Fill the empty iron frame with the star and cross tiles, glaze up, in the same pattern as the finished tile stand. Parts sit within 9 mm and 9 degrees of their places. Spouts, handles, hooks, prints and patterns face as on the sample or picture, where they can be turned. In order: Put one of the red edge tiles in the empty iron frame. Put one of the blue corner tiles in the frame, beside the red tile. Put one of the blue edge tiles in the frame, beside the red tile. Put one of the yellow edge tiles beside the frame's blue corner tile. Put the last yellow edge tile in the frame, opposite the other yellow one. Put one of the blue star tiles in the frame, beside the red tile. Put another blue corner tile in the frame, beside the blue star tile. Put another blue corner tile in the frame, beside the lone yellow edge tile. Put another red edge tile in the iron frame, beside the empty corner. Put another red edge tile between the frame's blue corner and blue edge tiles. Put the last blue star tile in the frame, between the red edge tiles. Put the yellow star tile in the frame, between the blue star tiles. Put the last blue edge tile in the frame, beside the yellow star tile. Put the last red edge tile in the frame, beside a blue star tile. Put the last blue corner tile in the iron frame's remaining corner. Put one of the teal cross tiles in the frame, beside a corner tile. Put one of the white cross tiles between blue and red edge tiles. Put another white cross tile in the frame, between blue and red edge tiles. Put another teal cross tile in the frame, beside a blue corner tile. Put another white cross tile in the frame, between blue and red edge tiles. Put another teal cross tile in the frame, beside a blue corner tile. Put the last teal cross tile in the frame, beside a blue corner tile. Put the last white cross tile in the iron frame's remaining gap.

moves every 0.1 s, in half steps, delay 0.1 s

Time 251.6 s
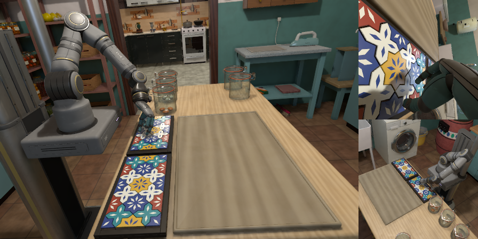C526 R457596433468588466569497427022t513515605i513563605m505536562e397498479

R487442527
R475434548
R466430564e448456435
R463434569e463456428
R466442562e477466435
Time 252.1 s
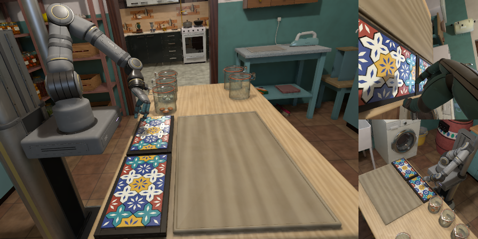C526 R453584441468588466569497427022t513515605i513563605m505536562e388492470

R475454548e483480457
R482468532
R491480518
R495490507
R500496502
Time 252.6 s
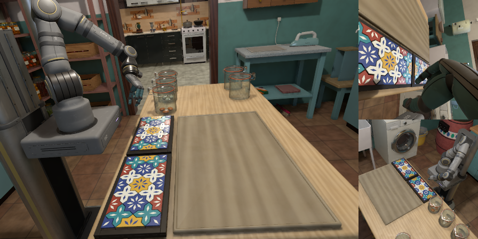C526 R447574452468588466569497427022t513515605i513563605m505536562e384487460

hold
hold
hold
hold
hold
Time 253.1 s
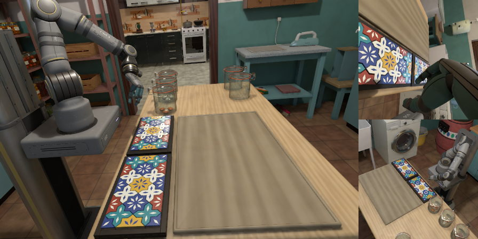C526 R447573452467588466569497427022t513515605i513563605m505536562e384487460

hold
hold
hold
hold
hold
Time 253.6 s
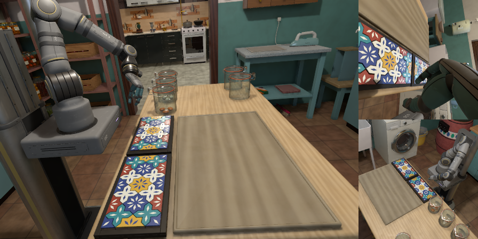C526 R447573452467588466569497427022t513515605i513563605m505536562e384487460

done
